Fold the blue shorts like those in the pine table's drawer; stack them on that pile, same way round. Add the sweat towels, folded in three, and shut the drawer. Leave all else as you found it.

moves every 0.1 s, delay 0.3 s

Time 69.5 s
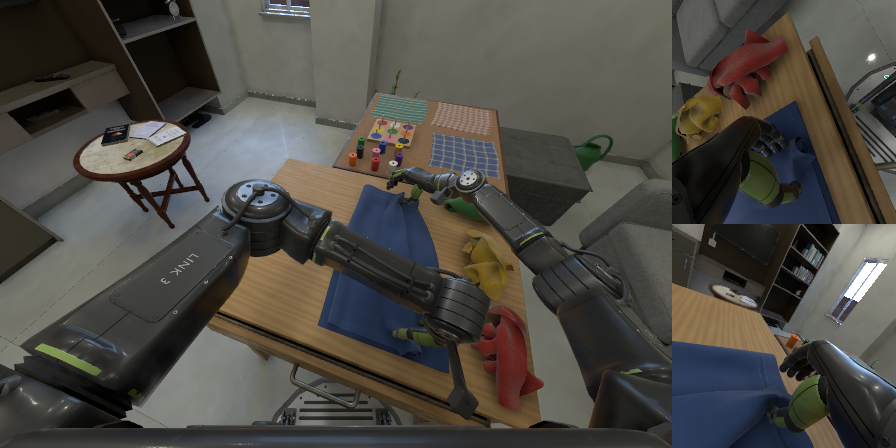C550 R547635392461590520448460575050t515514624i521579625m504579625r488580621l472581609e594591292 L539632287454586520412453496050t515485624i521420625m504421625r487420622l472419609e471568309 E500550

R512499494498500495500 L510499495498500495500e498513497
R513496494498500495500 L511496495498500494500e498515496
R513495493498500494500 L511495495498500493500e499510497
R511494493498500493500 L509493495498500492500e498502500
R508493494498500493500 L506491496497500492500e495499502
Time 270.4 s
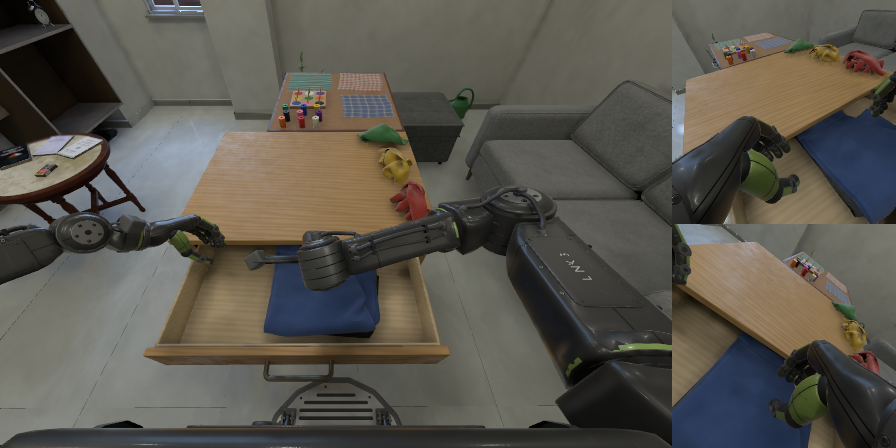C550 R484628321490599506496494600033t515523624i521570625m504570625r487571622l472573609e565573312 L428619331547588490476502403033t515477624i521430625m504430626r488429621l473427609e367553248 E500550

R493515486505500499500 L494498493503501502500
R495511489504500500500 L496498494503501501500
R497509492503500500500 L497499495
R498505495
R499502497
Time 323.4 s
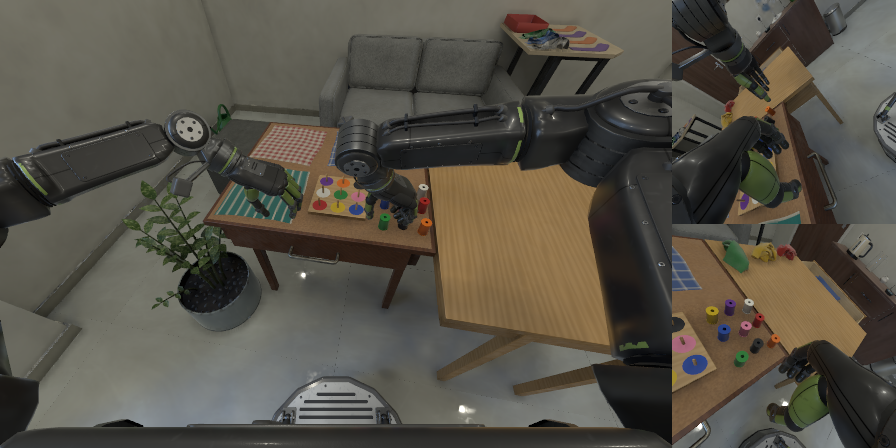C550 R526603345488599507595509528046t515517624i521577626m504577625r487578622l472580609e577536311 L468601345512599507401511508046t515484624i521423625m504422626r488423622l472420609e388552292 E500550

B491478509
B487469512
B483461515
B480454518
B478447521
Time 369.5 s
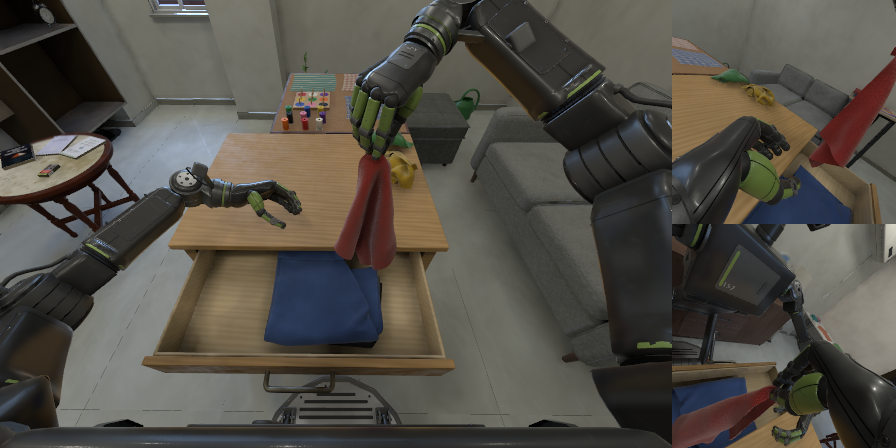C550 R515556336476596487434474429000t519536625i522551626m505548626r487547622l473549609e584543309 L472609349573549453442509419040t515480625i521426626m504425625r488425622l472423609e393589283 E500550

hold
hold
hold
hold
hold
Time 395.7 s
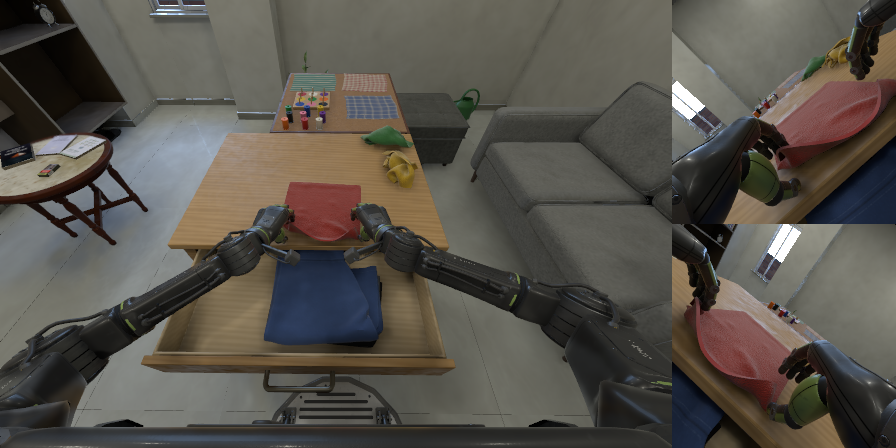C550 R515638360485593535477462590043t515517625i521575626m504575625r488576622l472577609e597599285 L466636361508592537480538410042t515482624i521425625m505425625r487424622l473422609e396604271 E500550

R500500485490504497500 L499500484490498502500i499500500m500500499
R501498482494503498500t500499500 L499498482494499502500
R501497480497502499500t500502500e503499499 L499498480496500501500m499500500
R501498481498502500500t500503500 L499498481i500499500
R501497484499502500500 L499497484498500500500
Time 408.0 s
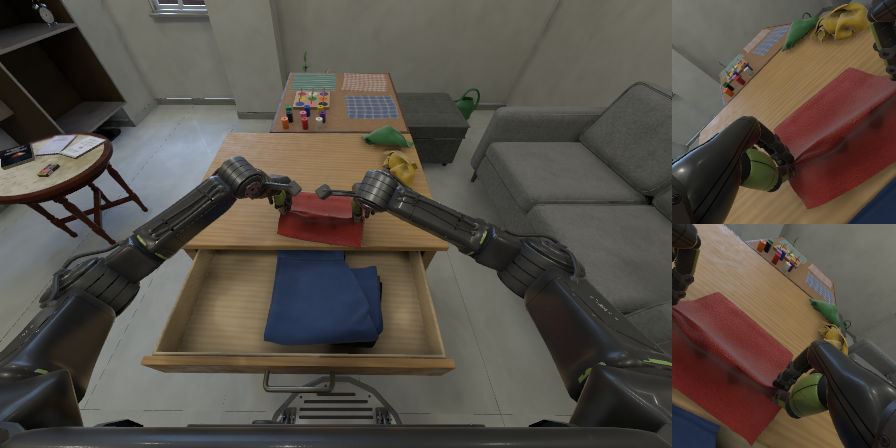C550 R514624365497600504502496600002t516534625i522550626m506552626r488547622l473549609e582589301 L465622372504600502477503403002t515464625i520447626m504445626r487453621l472451609e405591292 E500550

R503476500501498500500 L502476497501498500500
R503477500501497500500 L502477496500498500500
R503479500 L502478496500498500500
R503482498500498500500 L502481494501498500500
R503483497500497500500 L502483492501498500500
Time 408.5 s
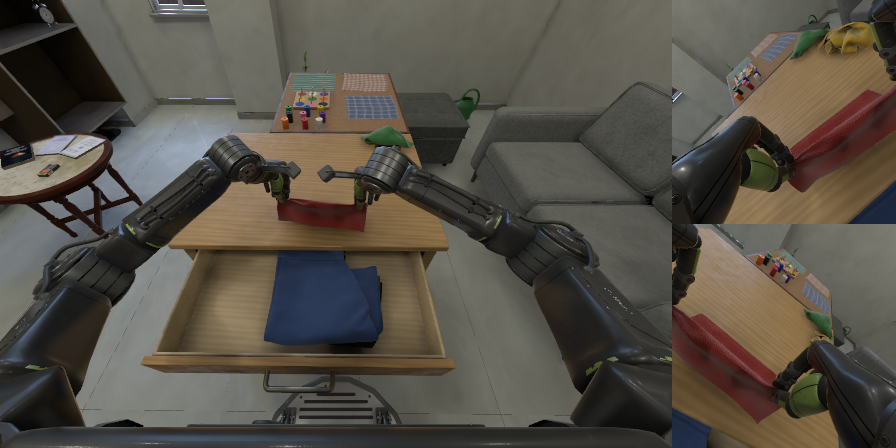C550 R515613365497600505498495600002t516534625i522550626m506552626r488547622l473549609e584583303 L466611371504600503480504402002t515464625i520447626m504445626r487453621l472451609e405587295 E500550

R502485493501497500500 L501485489500498500500
R502486489501497500500 L502486485500498500500
R503486485500497500500 L502486481
R503487482500498500500 L502487478500498500500e494495498
R502489480501498500500 L502489476500498500500
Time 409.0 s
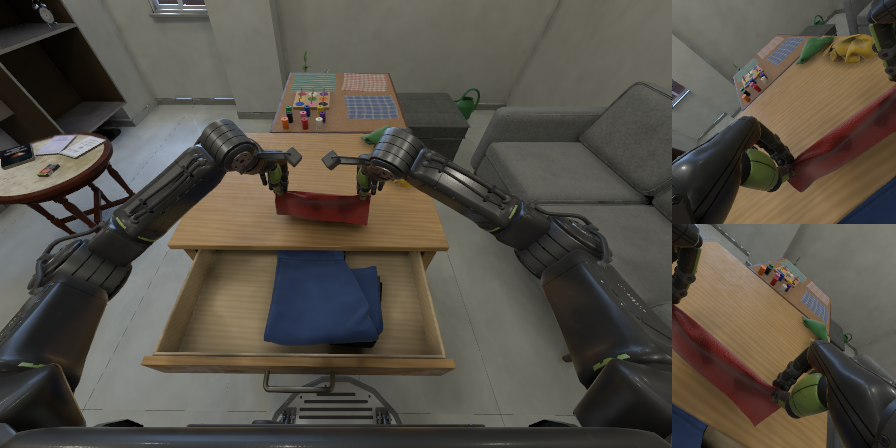C550 R516605363496600506494494600002t516534625i522550626m506552626r488547622l473549609e587580303 L467603366504600505484505402002t515464625i520447626m504445626r487453621l472451609e404585295 E500550

R502491479 L501491475
R501494479500498500500 L501493475500499500500
R501496479e506497498 L501495476
R501498479 L500499477
R500500478501500500500 L500501477501500500500
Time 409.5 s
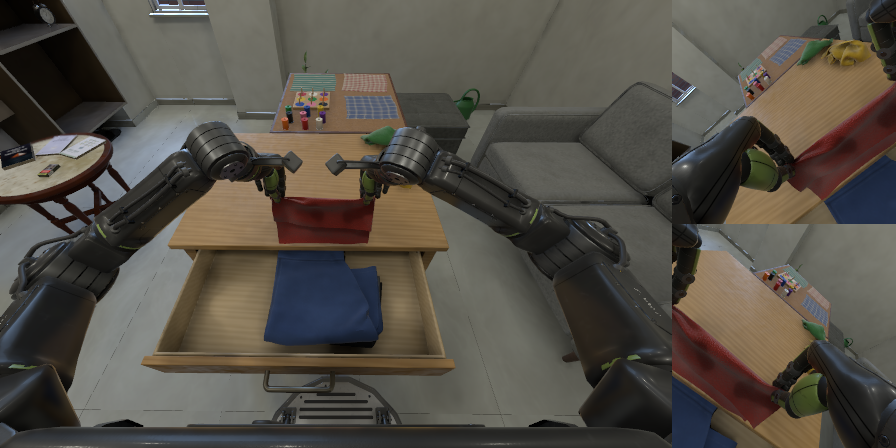C550 R517600353496600506490493599002t516534625i522550626m506552626r488547622l473549609e591579301 L467598354505600506486506401002t515463625i520447626m504445626r487453621l472451609e400584293 E500550

R500503477 L500502477
R500505477501500499500 L500504477
R500506477501500500500 L500505477501500500500
R500506477 L500506477
R501507478501500500500 L500507478501500500500i499521490
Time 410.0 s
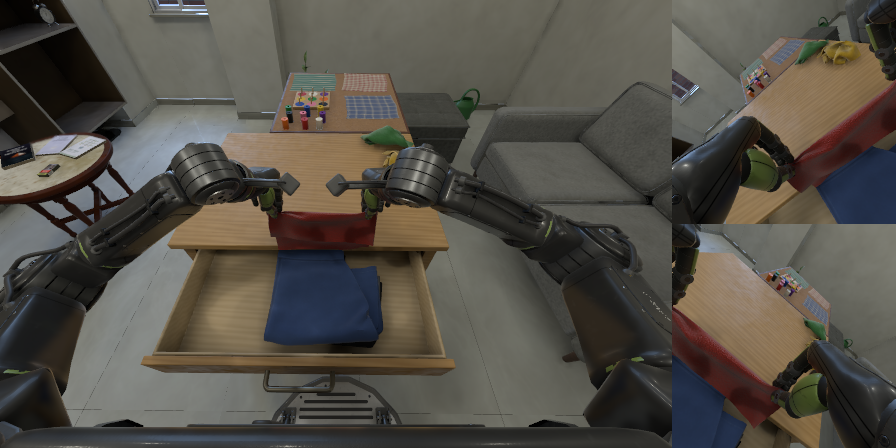C550 R517601341496600508490492599002t516534625i522550626m506552626r488547622l473549609e593580300 L467598342505600507487508401002t515463625i520447626m504445626r487453621l472451609e397586289 E500550

R500508480 L500508480501500500500
R500510482501500500500 L500510482501500500500
R500512484502500500500 L500512484501500500500
R501514486502500500500 L500514486501501500500
R501514489502499500500 L500514489502500500500
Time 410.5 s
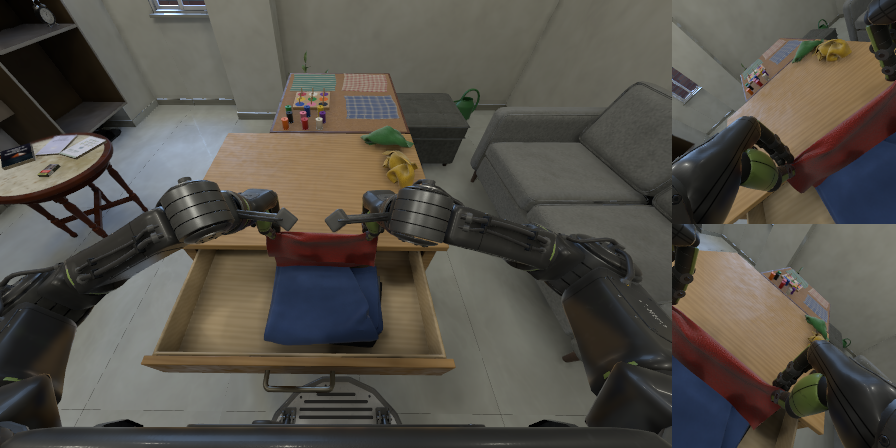C550 R517605331496599510490489599002t516534625i522550626m506552626r488547622l473549609e595584297 L467603331505599510487511401002t515463625i520447626m504445626r487453621l472451609e393589284 E500550

R500511492 L500511492
R500507495501500500500 L500507494501500500500
R500504497
hold
L501499499
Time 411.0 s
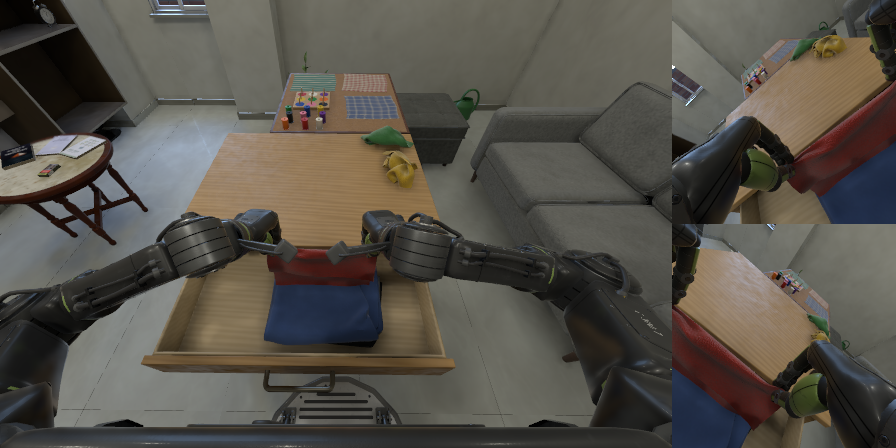C550 R517612326495599513489486598002t516534625i522550626m506552626r488547622l473549609e596589293 L467610326505599513487513402002t515463625i520447626m504445626r487453621l472451609e391592278 E500550

hold
hold
L500499499
hold
hold
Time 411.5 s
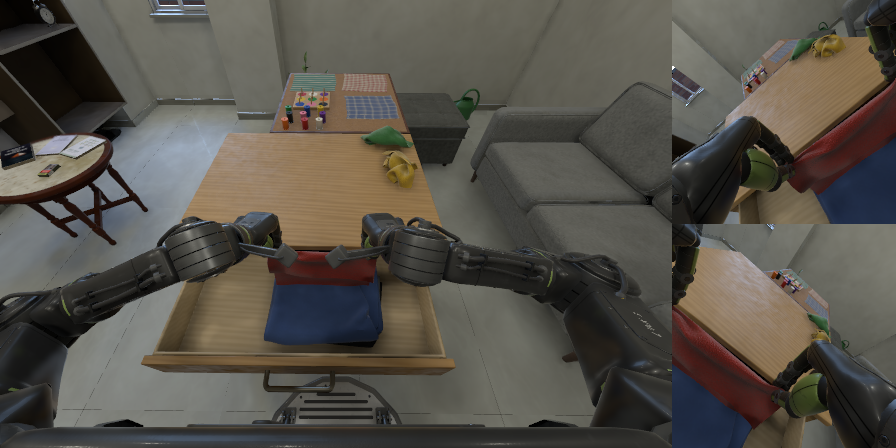C550 R517612326495599513489486598002t516534625i522550626m506552626r488547622l473549609e596589293 L467610326505599513487513402002t515463625i520447626m504445626r487453621l472451609e391593278 E500550

hold
hold
hold
R501502497 L500502497
R501505495 L500505495
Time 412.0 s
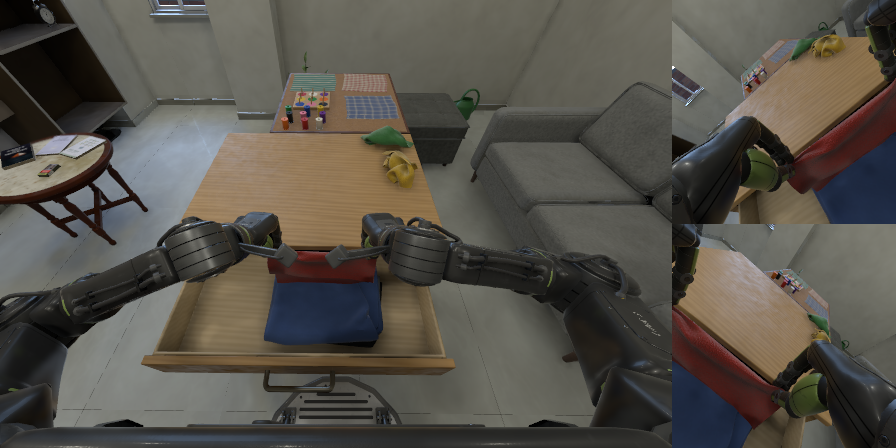C550 R517612326495599513489486598002t516534625i522550626m506552626r488547622l473549609e596589293 L467610326505599513487513402002t515463625i520447626m504445626r487453621l472451609e391593278 E500550

R501508494e503501497 L501508494e497500495
R500510494 L501510494
R500510496 L500511496
R500510498501500501500 L500511498501501500500
R501510502 L500511501
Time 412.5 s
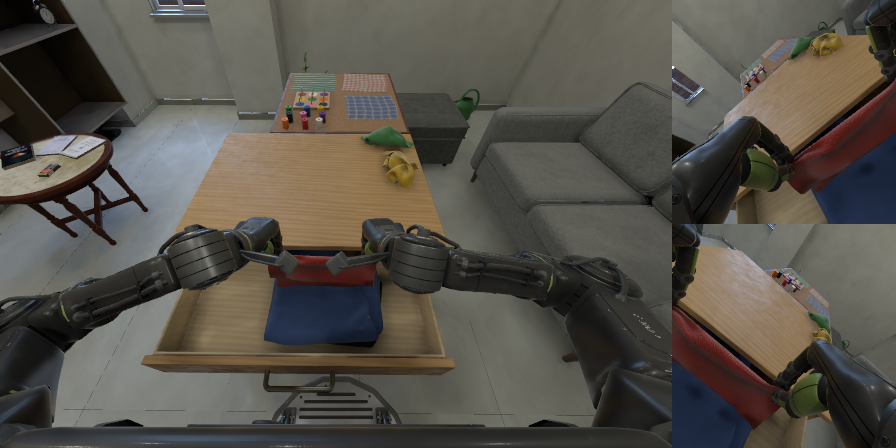C550 R517616324496599513489486598002t516534625i522550626m506552626r488547622l473549609e597590292 L467614324505599513487513402002t515463625i520447626m504445626r487453621l472451609e390593276 E500550

R501510504502500500500 L501510504502500500500
R501509507503500500500m499487493 L501509508
R500508509503500500500 L500509509503500499500
R500508510503500500500 L500508510503500499500
R500508510503500500500 L500508509503500500500
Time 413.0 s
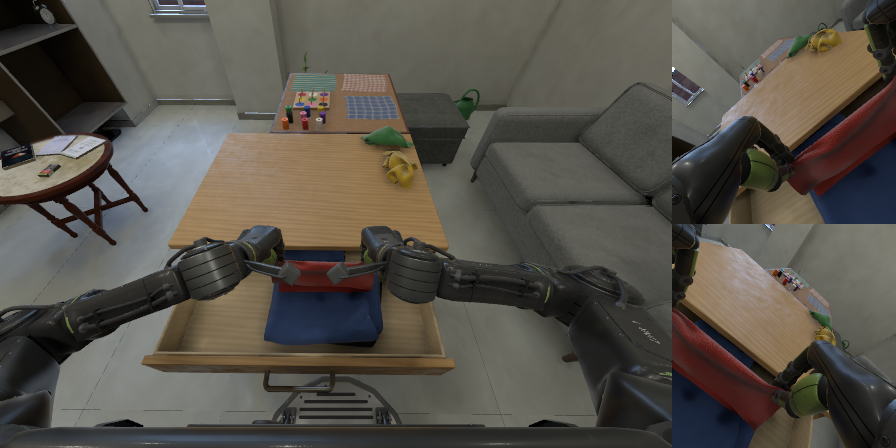C550 R517622326495599516489483598002t516534625i522550626m506552626r488547622l473549609e598593289 L467620326505599515486515402002t515463625i520447626m504445626r487453621l472451609e390595273 E500550

R501508509503500501500 L501508508503500500500
R501508509503500501500 L500508509504500500500
R501507509504500501500 L500507509504500499500
R501507509504500500500 L500507509504500499500
R500507509504500500500 L500507509504500499500
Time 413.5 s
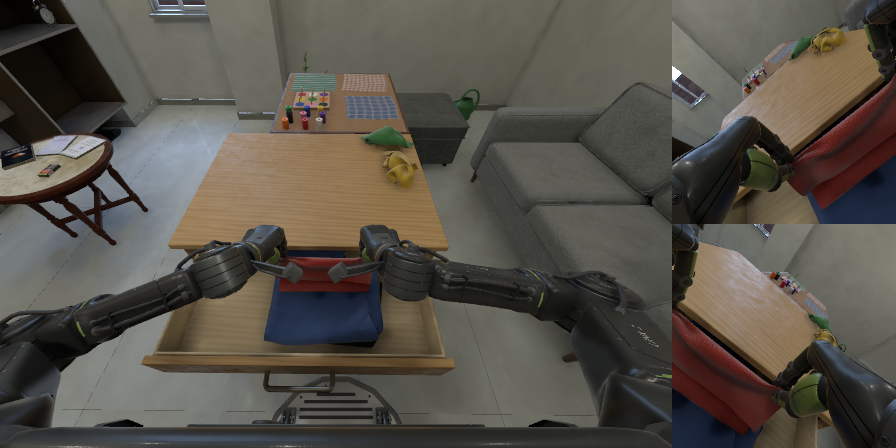C550 R517627331494598521489478597002t516535625i522550626m505552626r488547622l473549609e599594287 L467625332506598521486521403002t515463625i521447626m504445626r487453621l472451609e390597271 E500550

R500507509504500501500t504538481 L500507509504500500500
R501507509504500501500 L500507509504500500500
R501507509505500500500 L501507509504500499500
R500507509505500501500e501501499 L501507509505500499500
R500507509506500501500 L500507509506500499500
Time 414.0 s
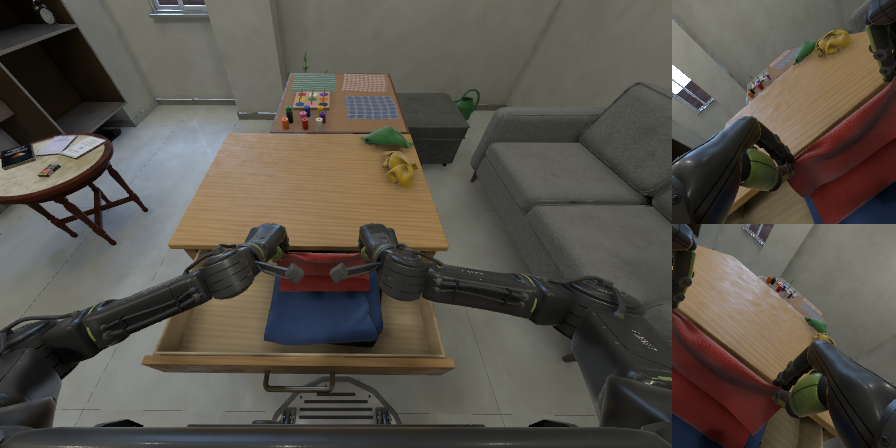C550 R517631338494596529490471595002t516535625i522551626m505552627r488547622l473549609e599596285 L467630338507596528487529405002t515463625i521447626m504445626r487453621l472451609e390599270 E500550

R501507510506500501500 L500508509506500499500
R500508508506500501500 L500508508506500499500
R501506508506500501500 L500507507506500499500
R500505506505500501500 L500506506505500499500e501503498
R501504504504500500500 L500503505504500500500e501501500
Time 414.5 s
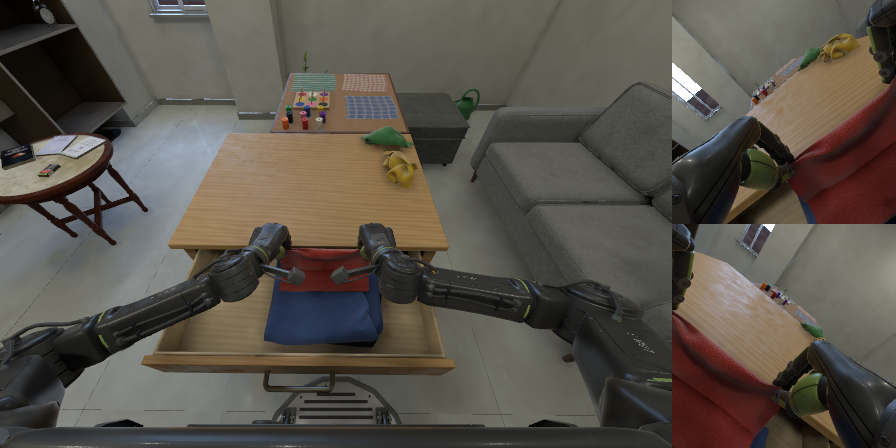C550 R517636343492592538490461592002t516535625i522551626m505552627r488547622l473549609e599598284 L467634344509592538487539409002t515463625i521447626m504444626r487453621l472451609e391602267 E500550

R500503503503500500500 L500502503503500500500
hold
hold
hold
hold
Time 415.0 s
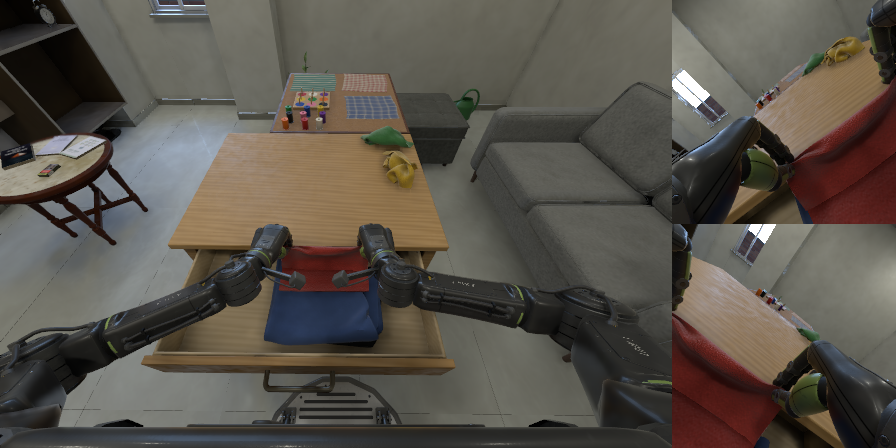C550 R517638346492590543490456589002t516535625i522551626m505552627r488547622l473549609e598599283 L467636346509590543487543411002t515462625i521447626m504444627r487453621l472451609e392603266 E500550

R501501499502500500500 L500501499502500500500
R501503499504500500500 L500503499503500499500
R501505498505500501500 L500504498505499499500
R500506497506500501500 L500505498506499499500
R501506496507500501500 L500505496507500499500
R500504494507500501500 L500504494507500499500
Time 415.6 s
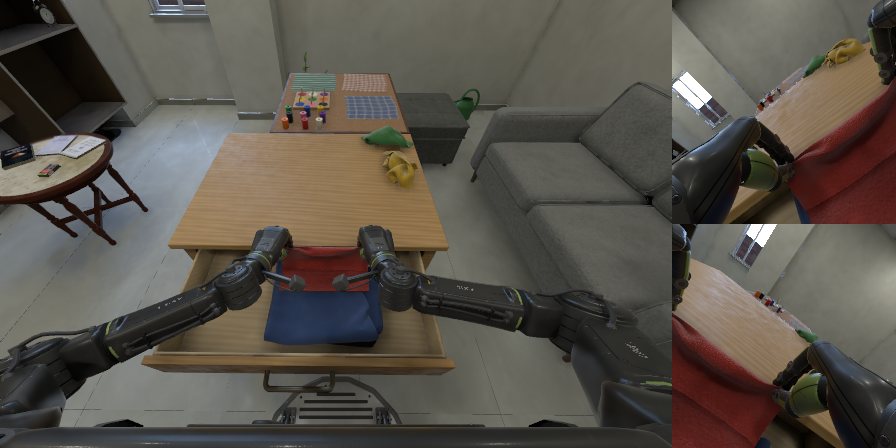C550 R517639345491588547490452587001t516535625i522551626m505552627r488547622l473549609e599601281 L467637346510588547488547413002t515462625i521447626m504444627r487453621l472451609e392605264 E500550

R500503491506500501500 L500503490506500499500
R500502488506500501500 L500502488506500499500
R501502488505500500500 L500501488505500499500
R500501489505500500500 L501501489505500500500
R500501489504500501500e501503495 L501501489504500500500
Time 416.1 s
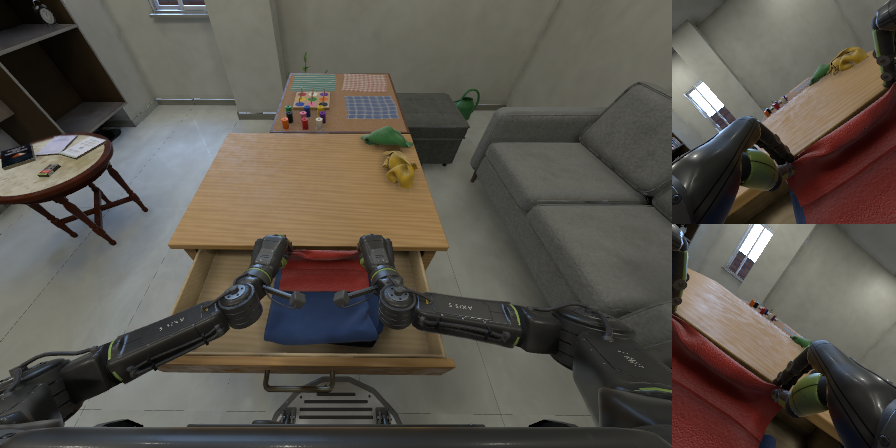C550 R517642342490581558491441581001t516536625i522552626m505552627r488547622l473549609e599605276 L467640342511581557490558419002t515462624i521446626m504444627r487453621l472451609e392608257 E500550

R500500489504500501500e501502496 L500501489503500499500
R500500490503500500500 L500500490503500499500m501513493
R500501492502500500500 L500500492
R500500494 L500500494502500500500
R500500496501500500500 L500500496
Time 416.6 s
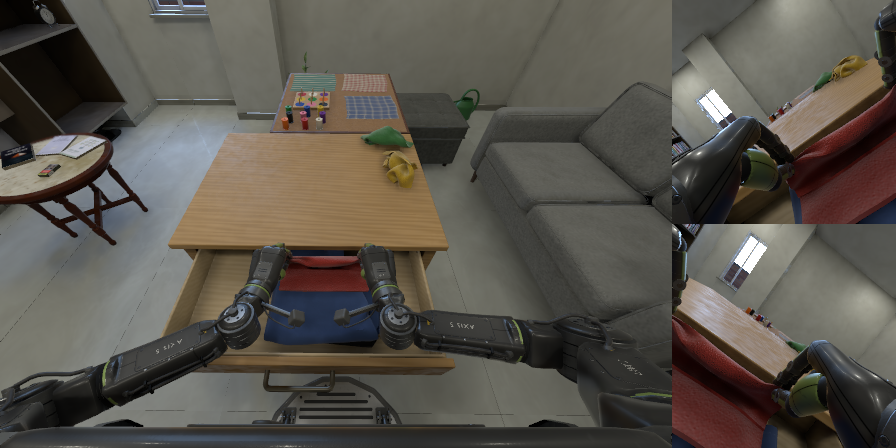C550 R517642337489577563491436577001t516536624i522552626m505552627r488547622l473549609e599606273 L467640338512577562490563423001t515461624i521446626m504444627r487453621l472451609e392609251 E500550

hold
L501499499
L500499499
R501499499
hold
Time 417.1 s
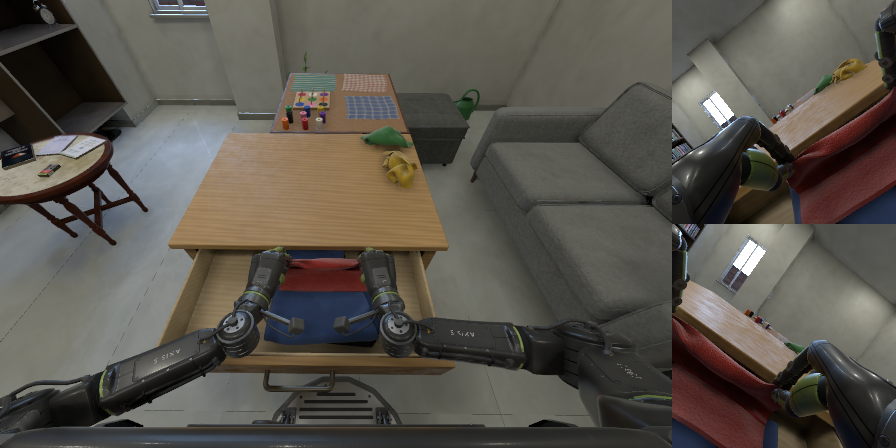C550 R517642335489576564491435576001t516536624i522552626m505552627r488547622l473549609e599607272 L467640336512576564490565424001t515461624i521446626m505444627r487453621l472451609e392610249 E500550

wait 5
R500499498 L500499497
R500499495501500500500 L500499495501500500500
R500500492502501500500 L500500492e498498497
R500500490502501501500 L500500490502500500500e497498496
R500500490502500501500 L500500489502500500500
R500501490502500500500 L500501489502500500500
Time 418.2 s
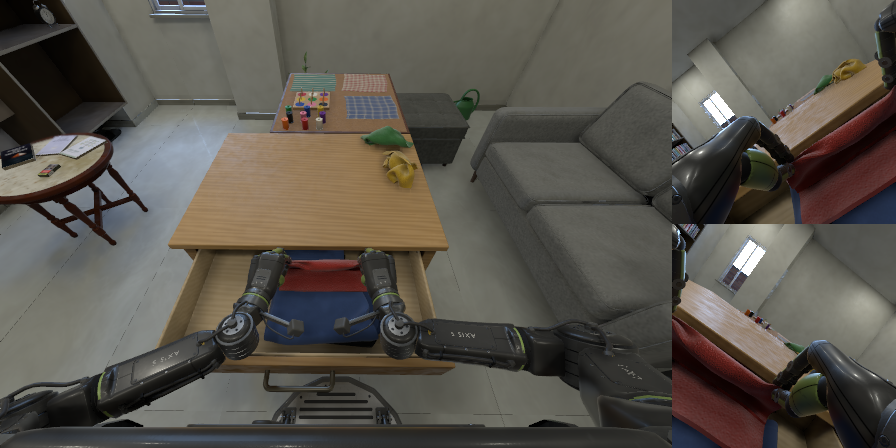C550 R517642334489576564491435575001t517536624i522552626m505552627r488547622l473549609e599608271 L467640335512576564490565425001t515461624i521446626m505444627r487453621l472451609e391609248 E500550

R500503490502500500500 L500503490502500500500
R500504490502500500500 L500504490502500500500
R500505491502500500500 L500505491502500500500
R500506491502500500500 L500506492
R500507492502500500500 L501507492502500500500
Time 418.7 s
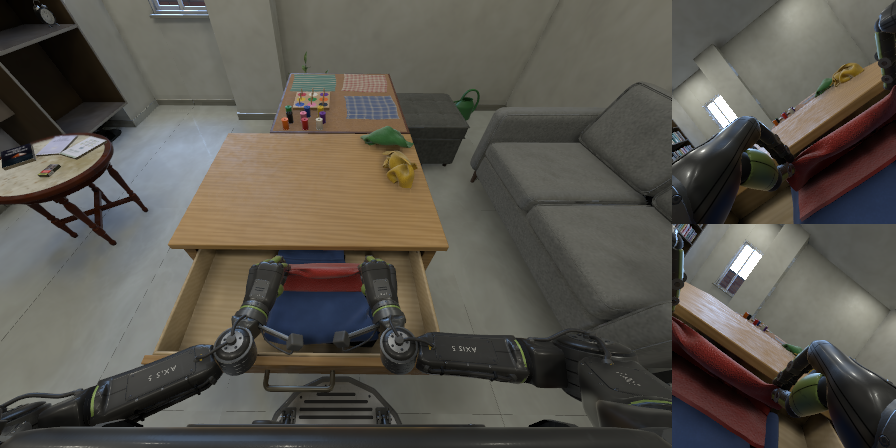C550 R517643329489573567492432573001t517536624i522552626m505552627r488547622l473549609e599610268 L467641329512573567490568427001t515461624i521446626m505444627r487453621l472451609e391609244 E500550

R500508493 L501507493
R500508495501500501500 L500508495501500500500
R500509496e498501500 L500509496
R500509498501500500500 L500509498
R501509500 L500509499
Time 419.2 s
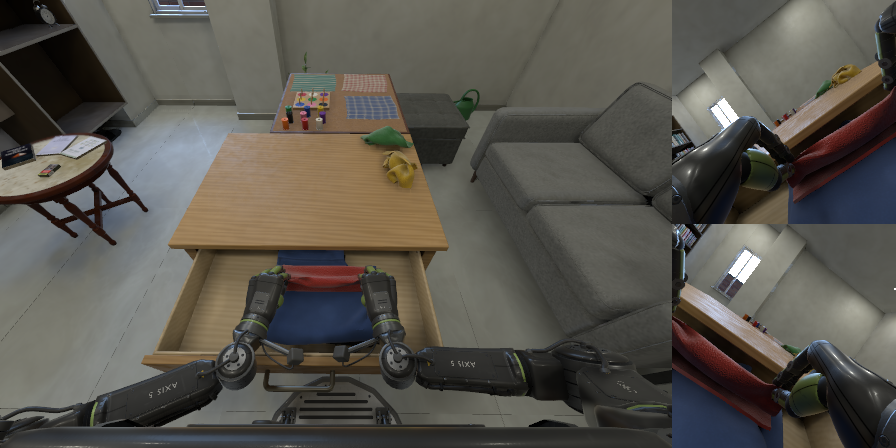C550 R517647325489571569492430571001t517536624i522552626m505552627r488547622l473549609e599612265 L467645325512571569490570429001t515461624i521446626m505444627r487453621l472451609e391610241 E500550

R501509500 L500508500
R500507501 L500507501
R500505501 L500505501
R500504501 L500504501
hold
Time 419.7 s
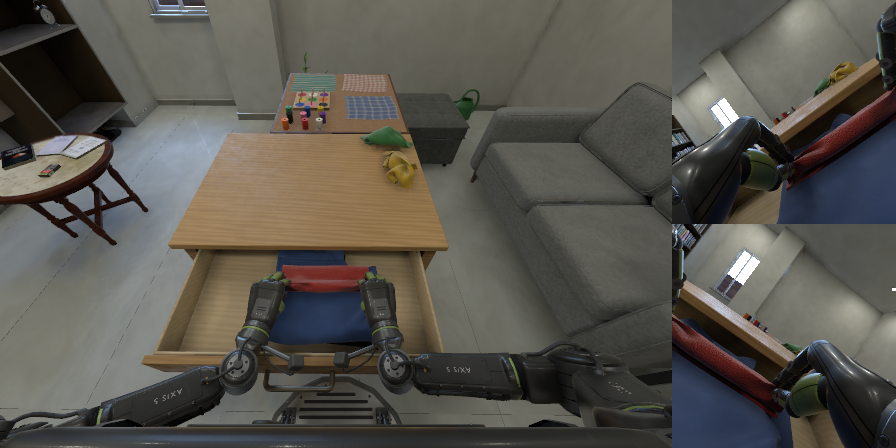C550 R517652324489570570493429570001t517536624i522552626m505552627r488547622l473549609e597613265 L467650325512571569490570429001t515461624i521446626m505444627r487453621l472451609e393612240 E500550

hold
hold
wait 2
R500500501
hold
hold
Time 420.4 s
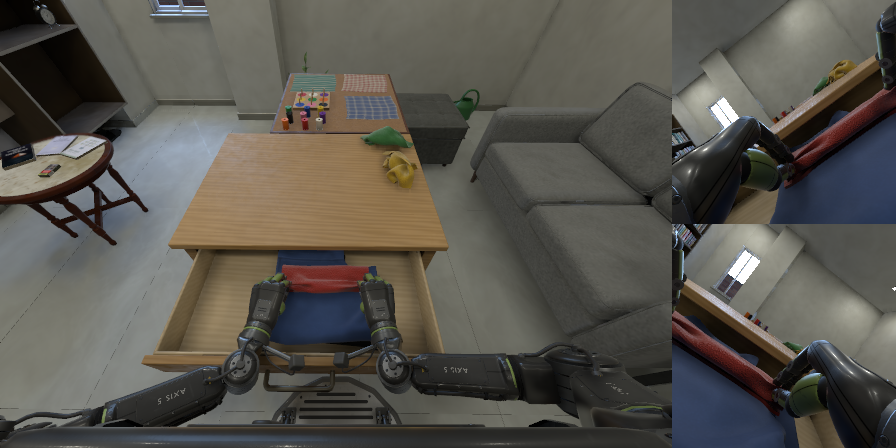C550 R517654324489570570493429570001t517536624i522552626m505552627r488547622l473549609e597613265 L467652325512571569490570429001t515461624i521446626m505444627r487453621l472451609e393612240 E500550

hold
R500499501t503533484i497479490m500489494r500502500l499502500 L500499502t504468484i499519491m499511494r500498501l500499500
R500498502t500517493i499495497m499499496r500507500l498508501 L500499503t502485493i500506496m499502496r500491501l499495500
R500498503t499497499i499509499m500510498r500517500l498515501 L501498503t500505499i501490500m499492498r499484500l499484501
Rt499490500i499514499m500513499r500521502l500516500 L501498502t500513500i501488499m500490499r500483500l500484501
R501499501t499487501i499515499m501513500r500513500 Lt500515501i500489499m500491500l501489500
R501498501i500509500m500507500l501507499 L500498500m500495500r501494500l501494499
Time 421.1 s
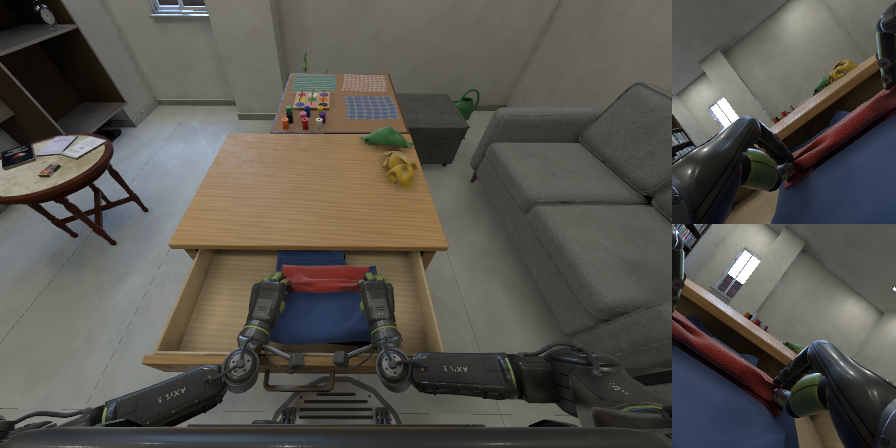C550 R517653325489570570492429570004t516538623i522556626m504557625r488555622l471557610e597613265 L467652326512571569490570429005t515461623i521442626m504440625r487444622l471444610e393612241 E500550

Rt499496501i500502500m500502500 L500498500t500503500i500498500m500499500l500496499
R500498500i500498500m500499500l501502500 L500498500
Lt500499500i500501500
L500498500i500501500
Rt500501500
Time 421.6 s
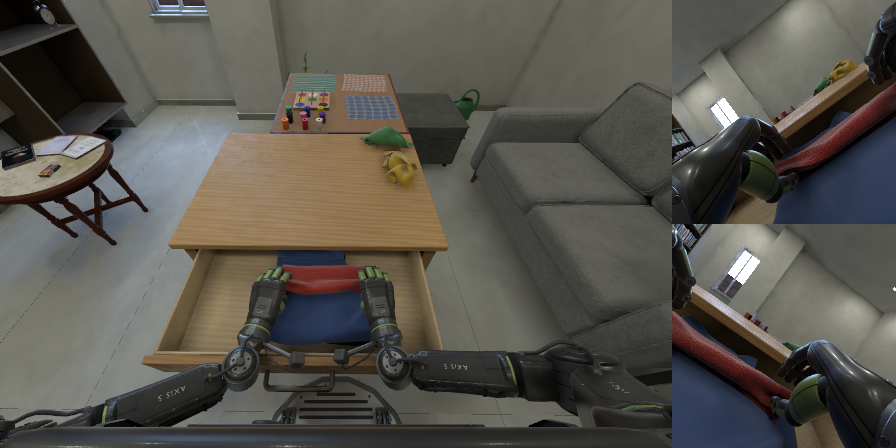C550 R517653326489570570492429570028t515525625i521569625m504568625r488568622l472569609e597613265 L467651326512571569490570429028t515474624i521432625m504432625r488432622l472431609e393612241 E500550

hold
R500499500t500501499
hold
R500499499
R501499496499500500500 L500500497
R501500493497500500500 L501500493499500499500
R500499488496500499500 L501499488497500500500
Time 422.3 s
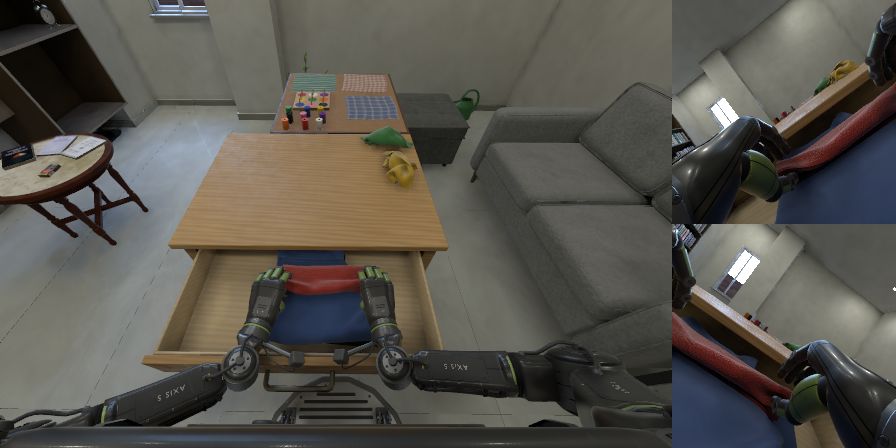C550 R517653326489570570493429570026t515527624i521567625m504567625r488568622l473570609e597613265 L467651326512571569490570429026t515474624i521433625m504432625r488432622l472430609e393612241 E500550

R500498485495500499500 L500498485495500500500
R500495486494500499500 L500495485494500501500
R500492488493500499500 L500491488493500501500
R500487491492500499500e505495504 L500487492492500501500e491492505
R500483494492499499500 L500483495492500501500
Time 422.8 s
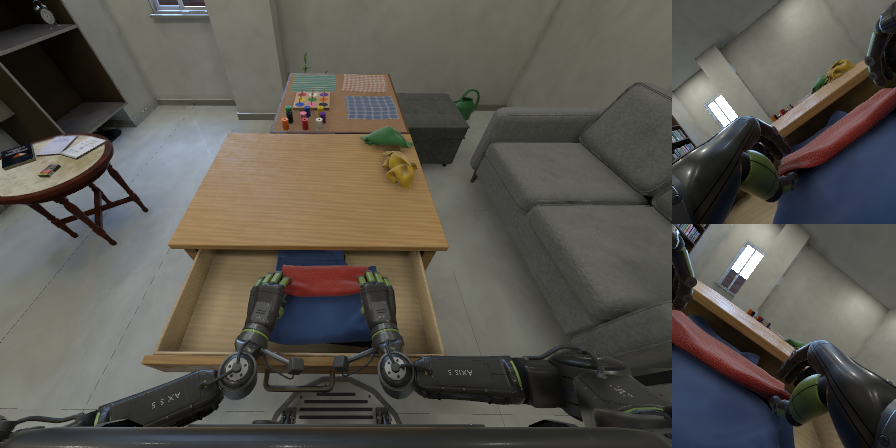C550 R517652320489575565492434575026t515526624i521567625m504567625r488568622l473570609e599613263 L467650321512575565491566426026t515474624i521433625m504432625r488432622l472430609e391610238 E500550

R500481498492500499500 L501481498493500501500
R500482500493500500500 L501482500493500501500
R500483501494500500500 L500482501494500501500
R500483502495500499500 L500482502494500501500
R500482502495500499500 L500483503494500501500
